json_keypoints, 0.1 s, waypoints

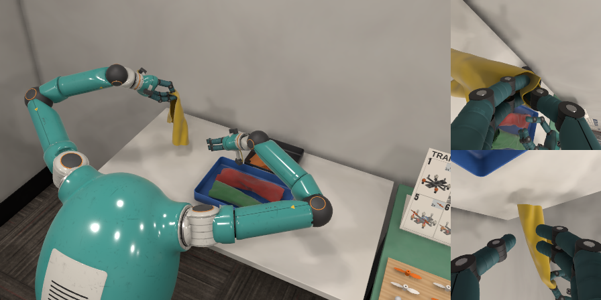R 503 -82 175, 33 78 -53, -89 45 12, 24, tips 0 -21 146, 12 20 147, -12 20 147. L 553 125 290, 67 -51 -53, 20 -56 80, 0, tips 0 3 146, 12 -3 147, -12 -4 147. Base. Camera -632 -590 1163, 71 29 -64, 42 -91 5
{"right": {"points": [463.5, -176.1, 238.4, 522.5, -92.1, 172.4, 483.3, -72.2, 177.6], "thumb": [0.0, -21.1, 145.5], "index": [11.5, 20.2, 146.8], "middle": [-11.5, 20.3, 146.9]}, "left": {"points": [472.2, 186.9, 353.8, 554.8, 119.5, 297.8, 550.8, 130.8, 281.8], "thumb": [0.0, 3.2, 145.8], "index": [11.5, -3.3, 147.2], "middle": [-11.5, -3.8, 146.8]}, "base": [0.0, 0.0, 0.000]}

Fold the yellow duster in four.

{"right": {"points": [451.9, -180.8, 230.7, 516.3, -96.8, 170.2, 477.8, -76.2, 173.5], "thumb": [0.0, -20.6, 145.5], "index": [11.5, 20.3, 146.8], "middle": [-11.5, 20.4, 146.9]}, "left": {"points": [472.3, 191.7, 375.9, 549.8, 119.6, 318.5, 549.6, 133.6, 304.2], "thumb": [0.0, -23.6, 128.1], "index": [11.5, 19.5, 134.2], "middle": [-11.5, 17.6, 134.8]}, "base": [0.5, -0.8, 0.000]}
